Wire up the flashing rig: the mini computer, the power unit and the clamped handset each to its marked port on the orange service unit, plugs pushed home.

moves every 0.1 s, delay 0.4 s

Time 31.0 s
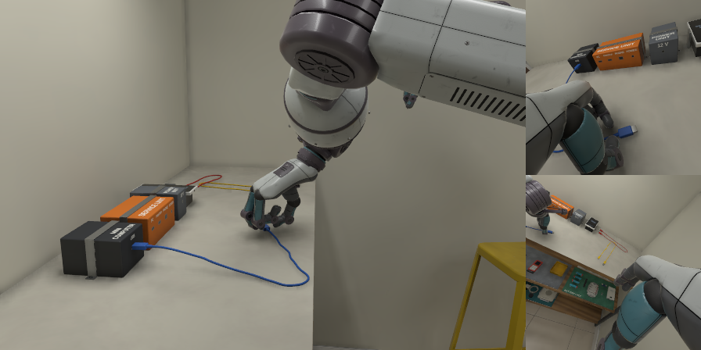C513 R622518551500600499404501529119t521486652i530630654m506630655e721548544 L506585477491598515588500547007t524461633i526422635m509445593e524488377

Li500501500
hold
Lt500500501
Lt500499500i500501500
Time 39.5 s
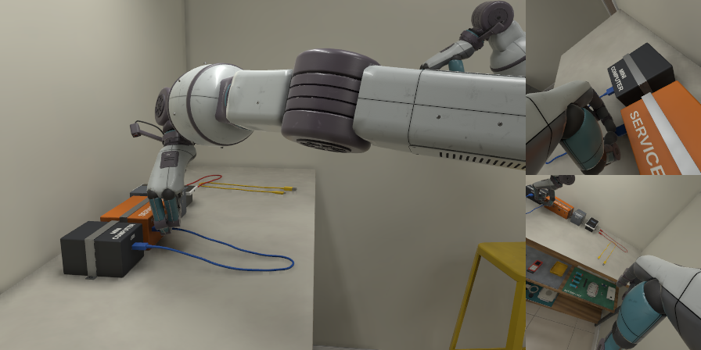C513 R622518551500600499404500529088t521486652i523629653m507560613e721548544 L457577454506599511500489599000t523453633i528435636m509444579e524510388

hold
hold
Rt500501500i500493502 L499500499
Rt500504501i500489502 L500500499t502496497i501504497m500500502
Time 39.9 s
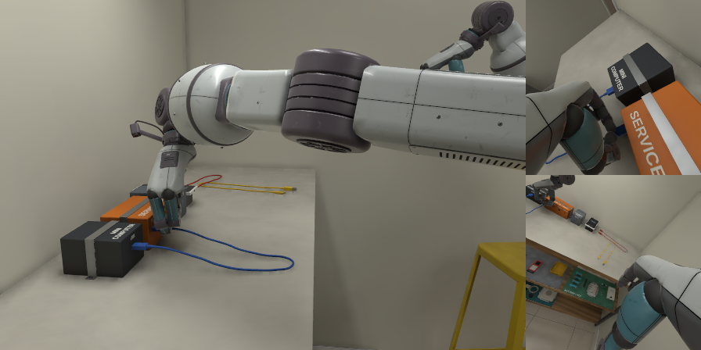C513 R622518551500600499404500529086t521486652i522629653m509555595e721548544 L457577454506599511500489599000t523453633i528435636m509444579e524510388

Rt500507501i500487501 Lt501505500i499492499m500501507
Rt500510501i500488500 L501500500t501513501i498485499m500501511
Rt500511501i500489500 L502498499t501515500i498484500m500501511
Rt500511500i500490500 L504496499t500511500i498488501
Rt500510500i500489494 L506488499500502500500
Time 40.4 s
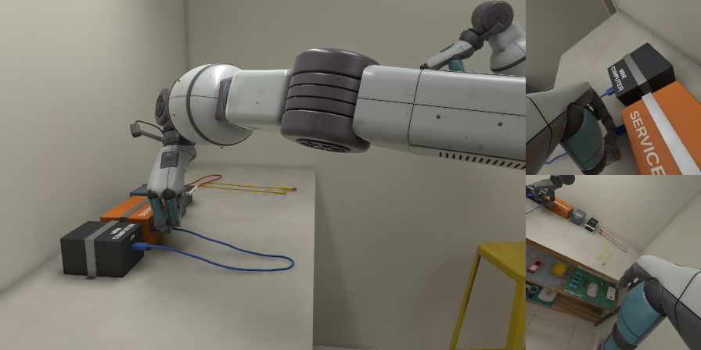C513 R622518551500600499404500529078t522489652i522620655m509554593e721548544 L457577454506599511500489599000t523453633i528435635m509445580e524510387

Rt500511500i501490489 L509479499500505500500t500501500
Rt500509498i502490484 L513469497499513500500i500499500e497471479
Rt501510491i503491486 L517465494499521500500e497460472
Rt502511485i502491492 L519465493499527501500
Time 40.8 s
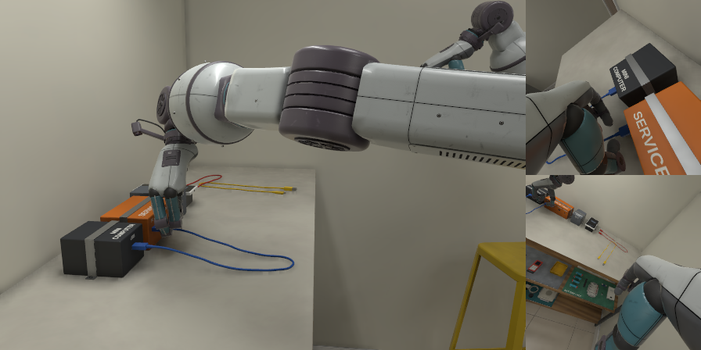C513 R622518551500600499404501528055t522504653i522603653m509554593e721548544 L458574454506599511501489599016t524468633i525417635m509446592e523508385

Rt502510482i502491497 L519470493499529501500
Rt501508488i501490500 L517473493499530501500
Rt500508494i501493500 L515476493499530501500e500474466
Rt500509498i501495500 L515478493499530501500e502474466
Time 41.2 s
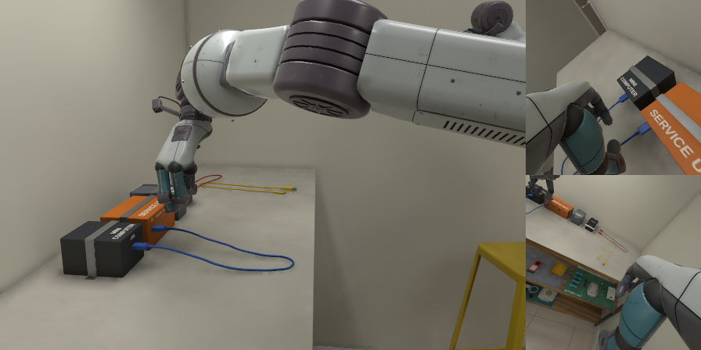C513 R622518551500600499404501528037t523516648i525591636m509554593e721548544 L464562452507599508524491597017t524468633i525416635m509446593e522497377

Rt500508500i500496500 L516478493500529501500e502478465
Rt500507500 L517479493500529501500e502483463
Rt500507500 L516480493500530501500
Rt500499499i500498499m500500499 L515481492500530501500e500496459
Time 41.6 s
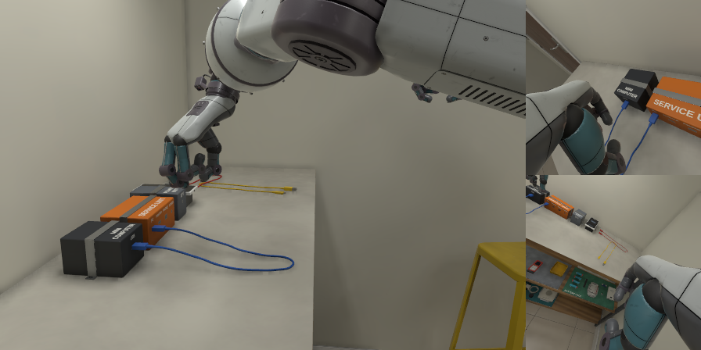C513 R622518551500600499404500528020t524527633i526581635m509554593e721548544 L471551449507600502565494576017t524468633i525416635m509446593e521484361

Rt500498500i500499500m499500500 L515480492501530501500e501498458
Rt500501500i500501500 L516481491501530501500e503497458
Ri500501500 L517479491502529501500e504499457
Rt500504500 L518478491502529501500e506498457
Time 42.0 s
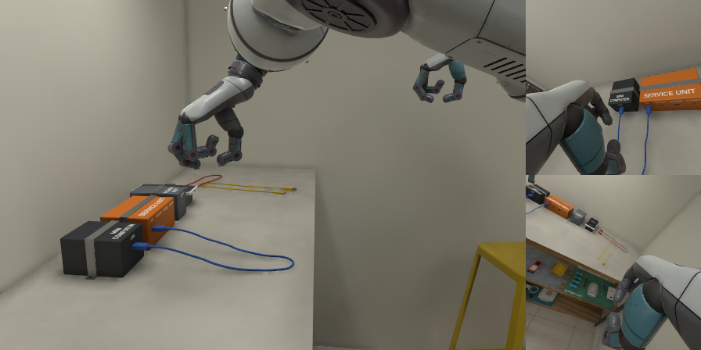C513 R622518551500600499404500528009t524537633i526577635m509554593e721548543 L479540445504600498594497534017t524468633i525416635m509446593e522476341

Rt500501499i500497499m501500499 L519478490502530500500
Rt500501500i500500501m501500500 L520475489502529500500
Rt500501500i500499500 L520473489502525500500
Ri500501500 L518475490502518499500e508498475
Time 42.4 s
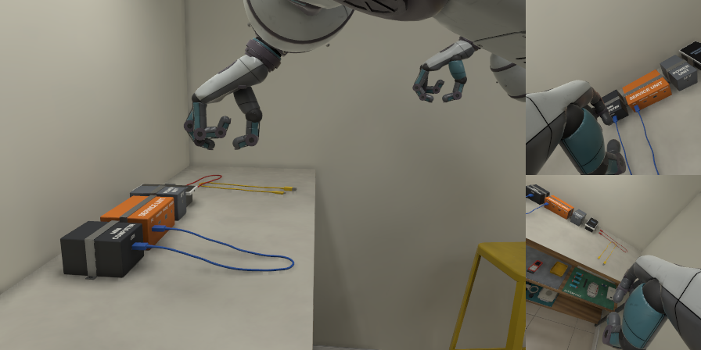C513 R622518551500600499404500528009t524537633i526578635m508554593e721548544 L487531441500600497599500489017t524468633i525416635m509446593e524474323

Ri500501500 L514480493501510499500e507495484
L508489497501504499500
hold
L499500500500500499500
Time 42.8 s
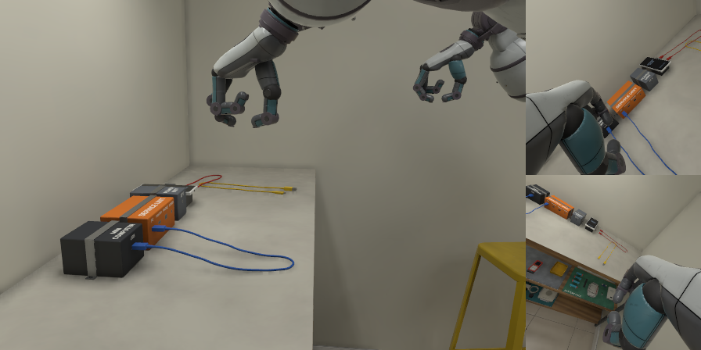C513 R622518551500600499404500528007t524538633i526577635m509554593e721548544 L494522437498600499590501456017t524468633i525416635m509446593e526475311

L499500500
hold
hold
B501502505
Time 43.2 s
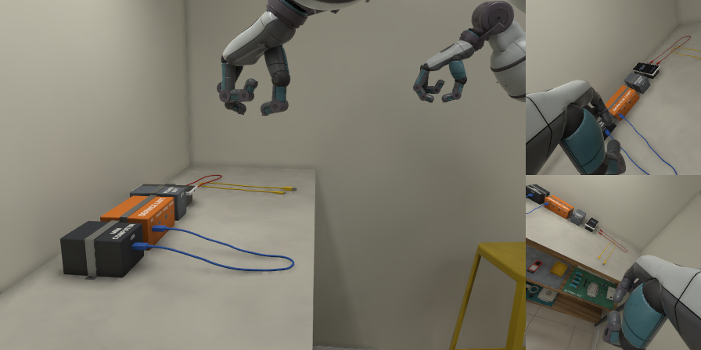C513 R622518551500600499404501529007t524539633i526577635m509554593e721548544 L497518436499600500587501450017t524468633i525416635m509446593e528474306

B504506517
B508512534
B512518549
B514523560
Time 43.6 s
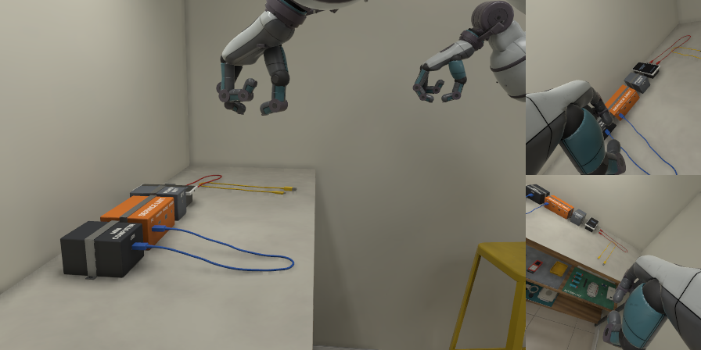C513 R622518551500600499404500528007t524539633i526577635m509554593e721548544 L497517436499600500587501450017t524468633i525416635m509446593e528474306

B515525565
B515525565
B514522559
B511518548
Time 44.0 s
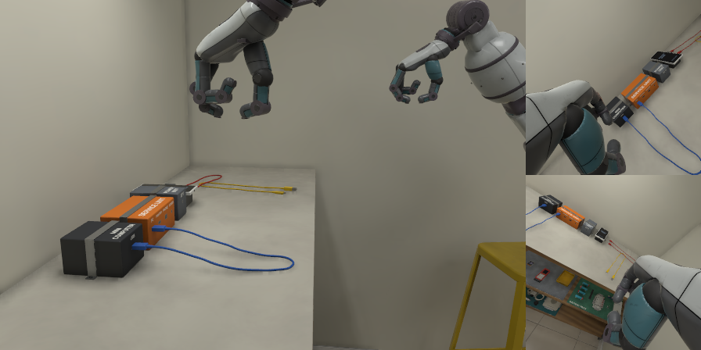C513 R592518537500600499401500515007t524539633i526577635m509554593e691548543 L485518405499600499593501463017t524468633i525416635m509446593e534474281

B507512534
B503506517
hold
hold
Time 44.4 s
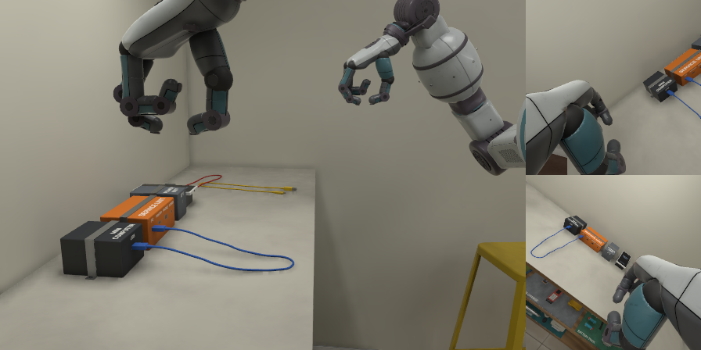C513 R558518511501600500400501497007t524539633i526577635m509554593e654548536 L476518363499600500598501480017t524468633i525416635m509446593e546474250

hold
hold
hold
hold
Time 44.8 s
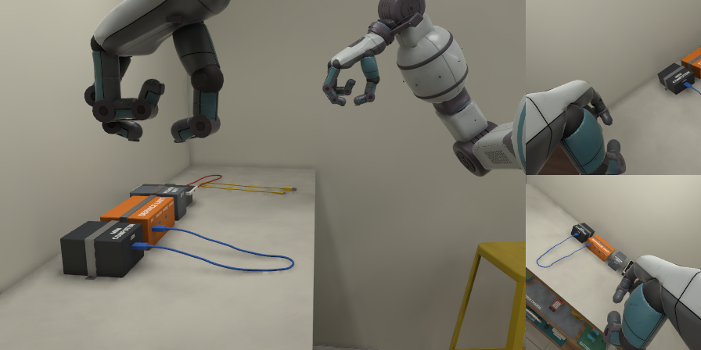C513 R554518508501600499400501494007t524539633i526578635m509554593e649548535 L476517357499600500599501483017t524468633i525416635m509446593e549474245

hold
hold
hold
R506502501500501500500
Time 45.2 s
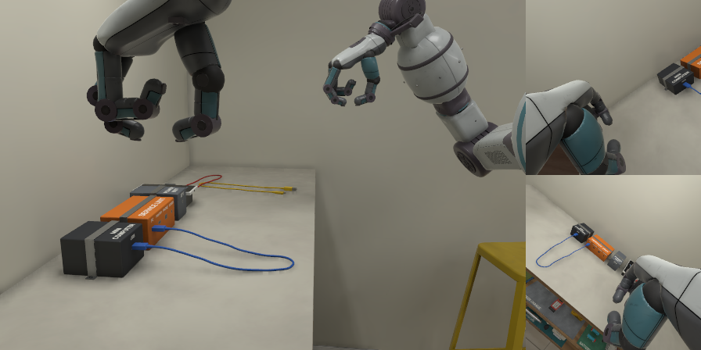C513 R553518507501600499400501494007t524539633i526578635m509554593e649548535 L476518356499600500599501483017t524468633i525416635m509446593e549474246

R508505504499503500500
R494509512498506500500
R475513520498507500500
R462517523498507500500
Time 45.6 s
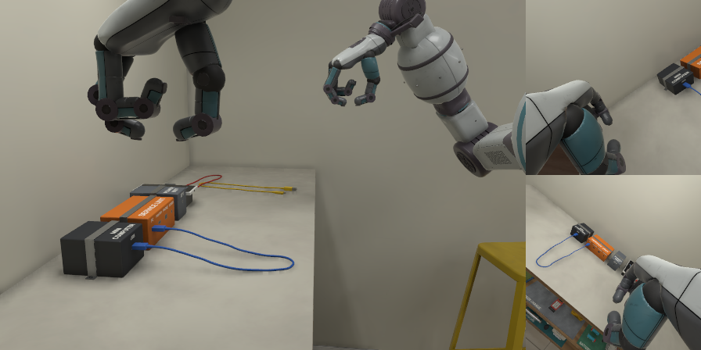C513 R554518508501600499400501494007t524539633i526578635m509554593e649548535 L476518357499600499599501483017t524468633i525416635m509446593e549474246

R456518524498507500500
R454517524498506501500
R454516523499506501500
R454516523499506502500e488483505
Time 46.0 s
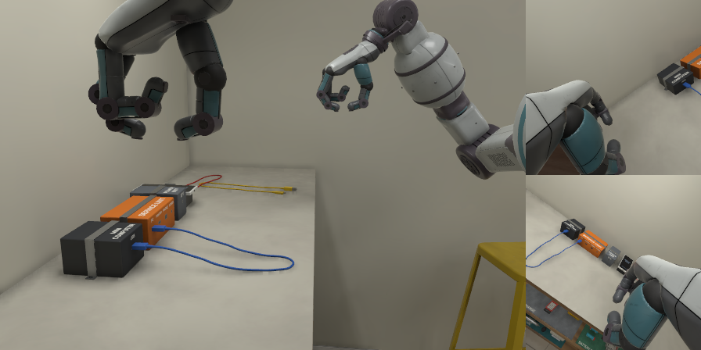C513 R548523514501600496400501503007t524539633i526578635m509554593e650549534 L476517357499600499599501483017t524468633i525416635m509446593e549474246

R454516524499506502500
R454517524499506502500
R453517523499506502500
R453517522499506502500
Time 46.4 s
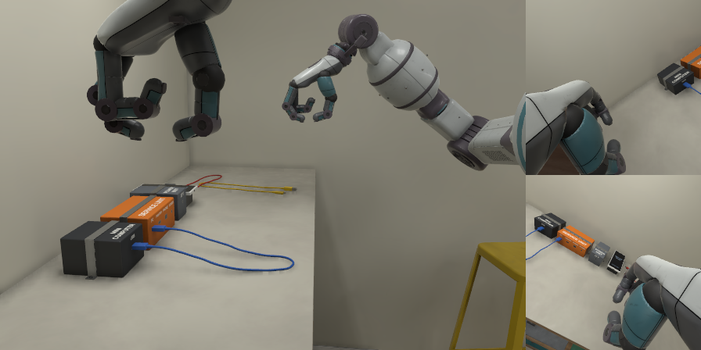C513 R528530524501600493401502512007t524539633i526578635m509554593e645544536 L476517357499600499599501483017t524468633i525416635m509446593e549474246

R454517523500506502500
R454518523500506502500
R454518522499505502500
R454519522499505502500
